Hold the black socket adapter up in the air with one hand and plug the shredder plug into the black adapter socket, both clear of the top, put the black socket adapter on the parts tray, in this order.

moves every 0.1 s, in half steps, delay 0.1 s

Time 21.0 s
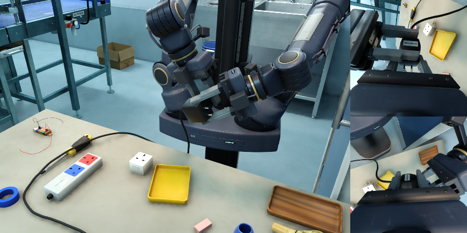C529 R521586421546589496568462438042e508524500 L512586410412547505547588497050e606526465

R502498504500500500500 L498498500498498500500
R500498504500500500510 L498498502500500500500
R500498504500500500508 L498498504
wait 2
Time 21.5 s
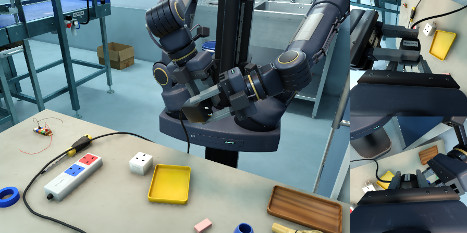C529 R521586421546589496568462438052e508524500 L511586410412547506547588497050e606526465

R500498504
R499494506
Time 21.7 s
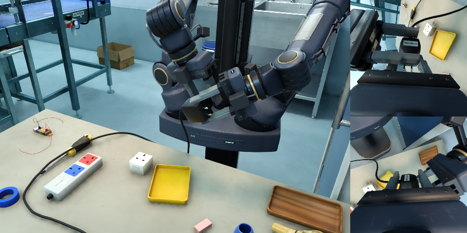C529 R521586421546589496568462438050e508524500 L511586410412547506547588497050e606526465

R497488508
R493476513
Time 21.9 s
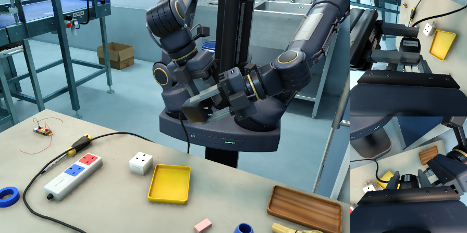C529 R521585422546589496568462438050e507524501 L511586410412547506547588497050e606526465

R490468521
R479462528
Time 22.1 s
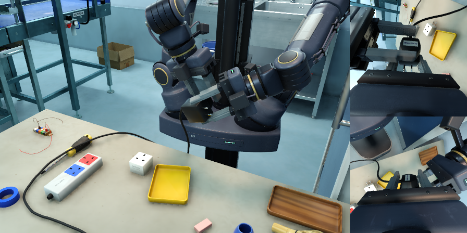C529 R520582423546589496568462437050e506523503 L511586410412547506547588497050e606526465

R466460535 L500500502502500500500
R448464539e458488534 L496508504507500495500
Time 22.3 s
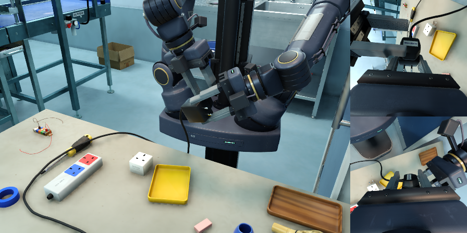C529 R518579425546589496568462438050e505522505 L511586410412547506547588497050e606526465

R431470544 L494518503511500491500
R417476548 L487528505517500486500
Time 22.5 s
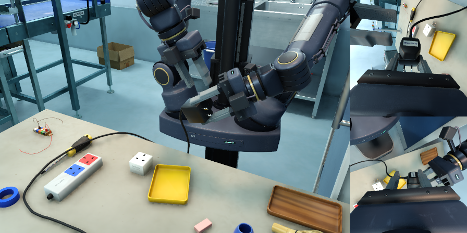C529 R513575429546589496568462438050e501521509 L511587410413548507548588499050e605526464

R417478548 L485536507524500482500
R425482543 L483540506528500481500
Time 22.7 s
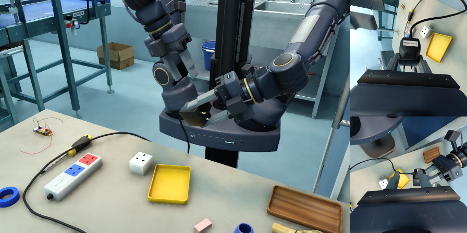C529 R504573434546589496568462438050e495520513 L510590411415552510553585504050e603527462

R436484536 L483542506528500479500e451512467
R455490526 L485544507528502477500
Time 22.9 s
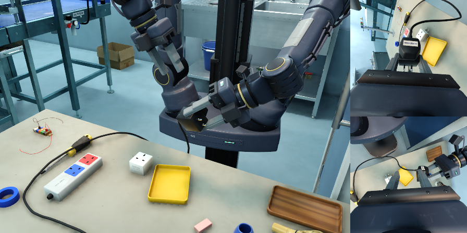C529 R494570440546589496568462437050e489519517 L508596411421558518560578515050e596529457

R474494518 L485542509528502477500
R489496509 L485542507530500479500
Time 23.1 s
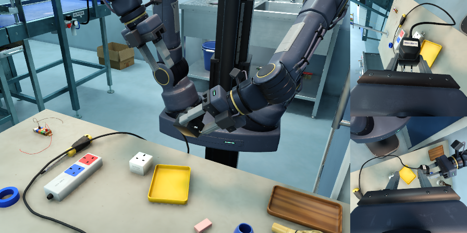C529 R490570442546588496568462438050e487519518 L506601412426563525567571522050e591530453

L483542506530500479500
L485540507528500479500
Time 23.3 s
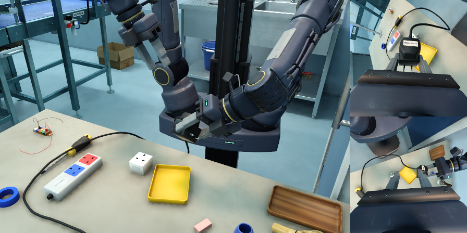C529 R489569442546589496568462438050e487519519 L504605412431565532573562530050e586533449

L485540507528502479500
L485540509528502479500
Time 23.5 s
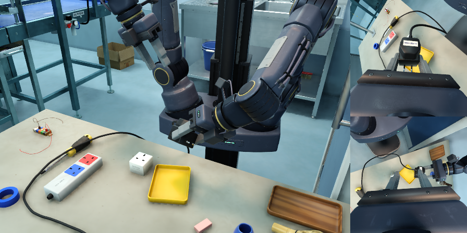C529 R489569442546589496568462437050e487519519 L503610413437567539578552536050e581536445

L483542508530500477500
L483540506530500479500
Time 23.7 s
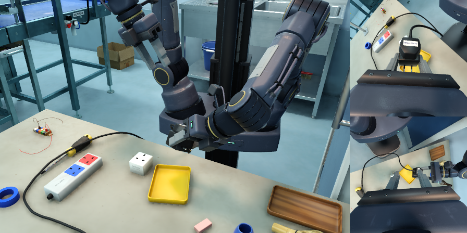C529 R489569442546589496568462438050e487519519 L501615414443567547582541540050e575541441

L485538507528500479500
L485540507528502479500
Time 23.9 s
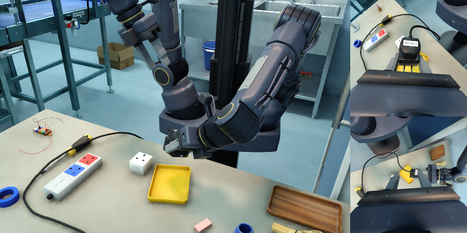C529 R489569442546589496568462438050e487519519 L499618414447566553584532543050e572543439

L485542509528502481500
L487544507526500482500
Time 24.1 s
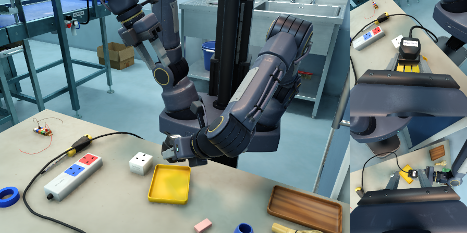C529 R489569442546589496568462438050e487519519 L497624415455564562587517546050e565552433

L489542505522500484500
L492534503515500487500
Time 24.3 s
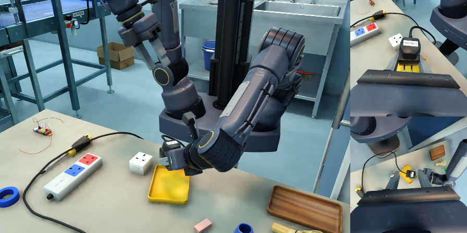C529 R489569442546589496568462438050e487519519 L496627415458561567588509547050e563555432

L496522504509500493500
L500510502
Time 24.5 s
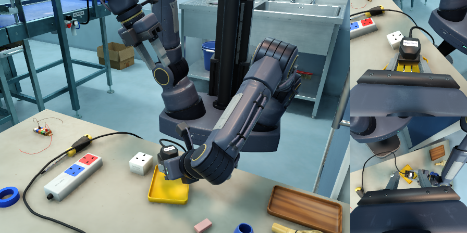C529 R489569442546589496568462438050e487519519 L495632415462559571588501547050e559562429

hold
hold
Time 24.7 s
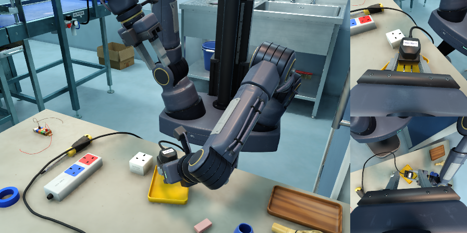C529 R489569442546589496568462438050e487519519 L495633415462558572588500547050e559562429

L500498502
hold
L502498502502500500500
L502498502
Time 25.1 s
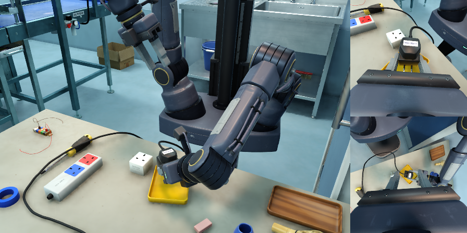C529 R489569442546589496568462438050e487519519 L494633416462558572588500547050e559562429

hold
R504498502
hold
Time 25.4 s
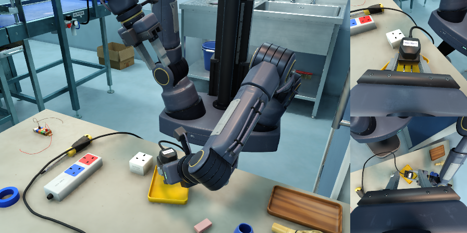C529 R489569442546589496568462438050e487519519 L495633416462558572588499547050e559562429

hold
hold
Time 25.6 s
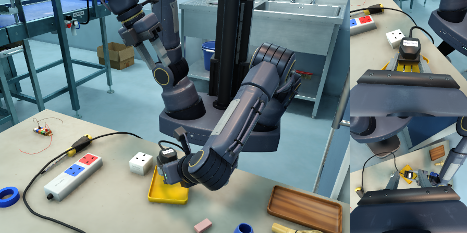C529 R489569442546589496568462438050e487519519 L495633416462558572588499547050e559562429

L502504500
L502510500
L500522500
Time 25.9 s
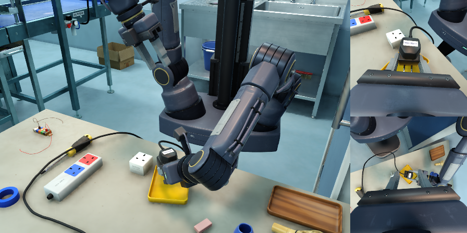C529 R489569442546589496568462438050e487519519 L495634415462558572588499547050e559563428

L500530502
L502530502
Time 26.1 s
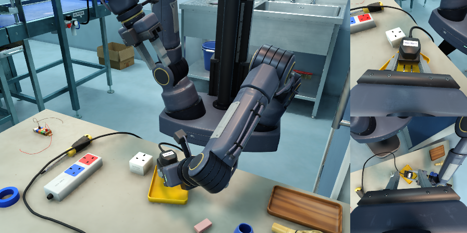C529 R489569442546589496568462438050e487519519 L494637415462558572588499547050e558565427

L502526502
L502516500
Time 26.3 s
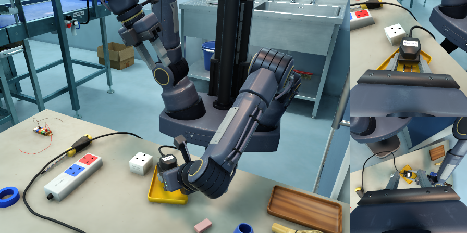C529 R489569442546589496568462438050e487519519 L495640415462558572588499547050e558567427

L500506500
hold
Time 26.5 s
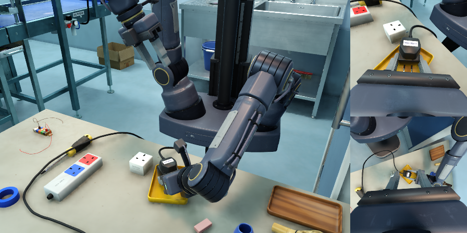C529 R489569442546589496568462438050e487519519 L495642415462558572588500547050e557567426

L502502502
hold
hold
L502502502500500500518
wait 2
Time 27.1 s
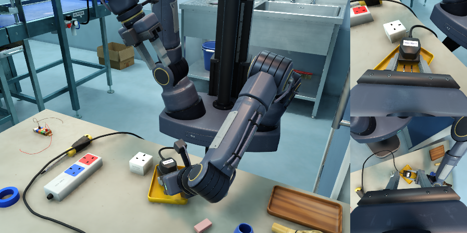C529 R489569442546589496568462438050e487519519 L494642415462558572588500547050e557567426

hold
hold
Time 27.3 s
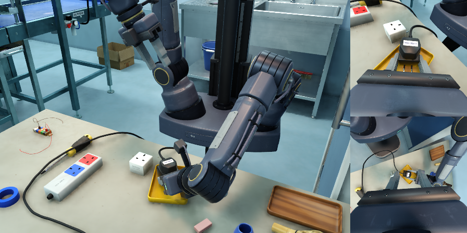C529 R489569442546589496568462438050e487520519 L495642415462558572588500547058e557567426

hold
hold
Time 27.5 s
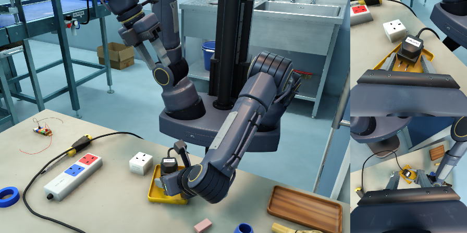C529 R489569442546589496568462438050e487520519 L495642415462558572588500547068e557567426

hold
hold
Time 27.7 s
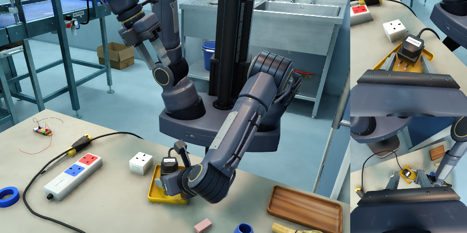C529 R489569442546589496568462438050e487519519 L495642415462558572588500547068e557567426

hold
L504498500
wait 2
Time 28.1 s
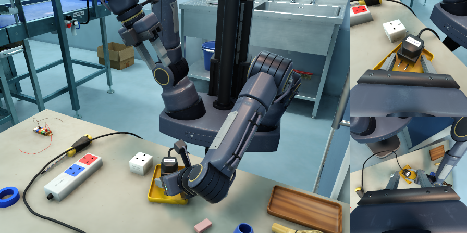C529 R489569442546589496568462438050e487519519 L495642415462558572588500547068e558567426

hold
L504496496
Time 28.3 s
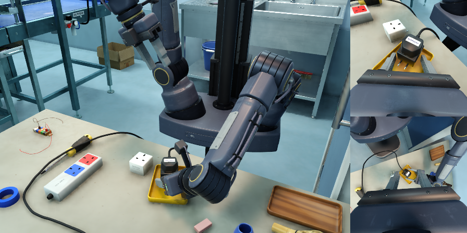C529 R489569442546589496568462438050e487519519 L495642415462558572588500547068e558567426

L507492491
L512486481
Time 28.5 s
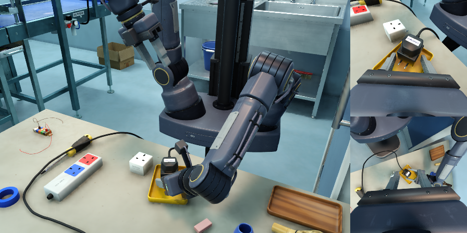C529 R489569442546589496568462438050e487519519 L496642414462558572588500547068e558567426

L515480473
L519476470
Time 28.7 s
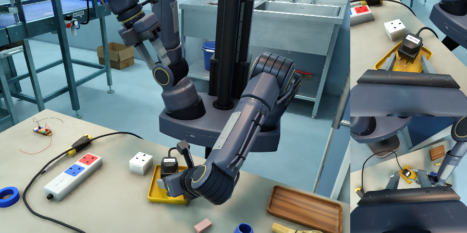C529 R489569442546589496568462438050e487519519 L497640411462558572588500547068e559568425

L519472468
L521464470
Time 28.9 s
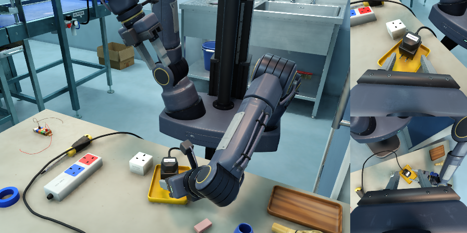C529 R489569442546589496568462438050e487519519 L499638408462558572588500547068e559568425

L525456470
L529446471
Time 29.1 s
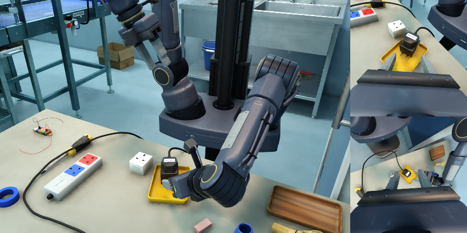C529 R489569442546589496568462438050e487519519 L502632404462558572588500547068e562568424

L529440473
L527440474
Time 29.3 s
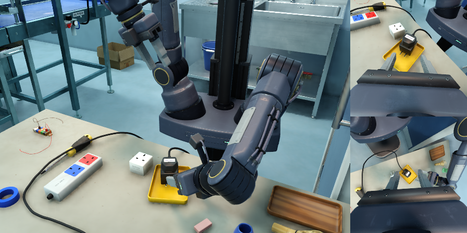C529 R489569442546589496568462438050e487519519 L505626401462558572588500547068e563567424

L524448478
L517466486
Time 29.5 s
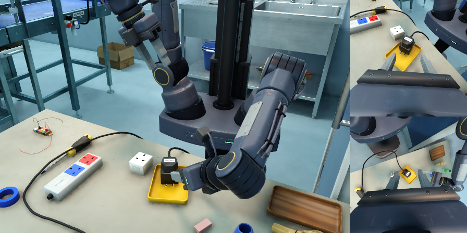C529 R489569442546589496568462438050e487519519 L507620398462558572588500547068e565567423

L511478491
hold
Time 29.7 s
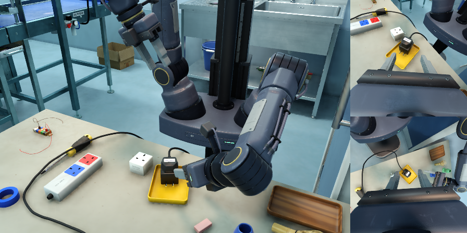C529 R489569442546589496568462438050e487519519 L508618397462558572588500547068e565567423

L502496500
L502498502
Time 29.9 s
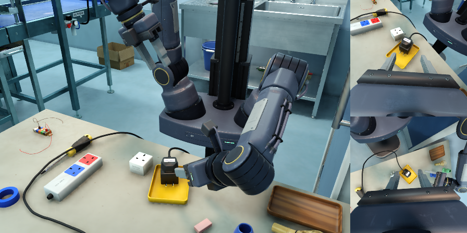C529 R489569442546589496568462438050e487519519 L509618397462558572588500547068e565567423

hold
hold
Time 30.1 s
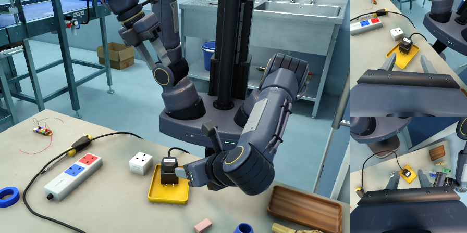C529 R489569442546589496568462438050e487519519 L509617397462558572588500547068e565568423

hold
hold
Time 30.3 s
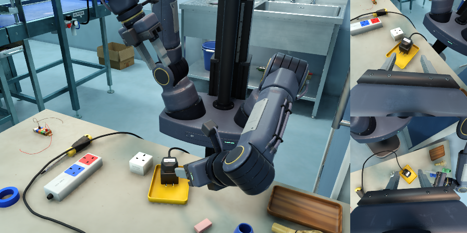C529 R489569442546589496568462438050e487519519 L509617397462558572588500547068e565567423

hold
hold
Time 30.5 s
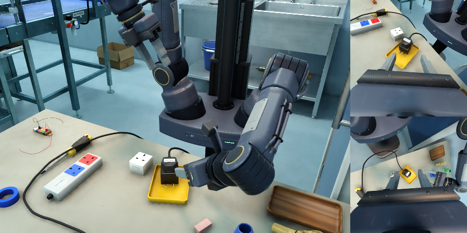C529 R489569442546589496568462438050e487519519 L509617397462558572588500547068e565567423

done
